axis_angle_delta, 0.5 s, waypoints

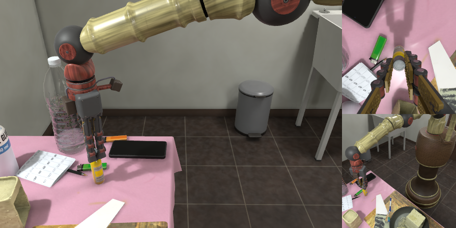R 665 551 109, 0 0 -100, -98 18 0, 21. Camera 73 832 595, 62 -58 -52, -69 -72 -1

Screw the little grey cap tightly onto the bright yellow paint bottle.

position: -0.5 -0.3 -1.7; rotation: -0.01 0.01 -1.00 50.2; gripper: 0.0
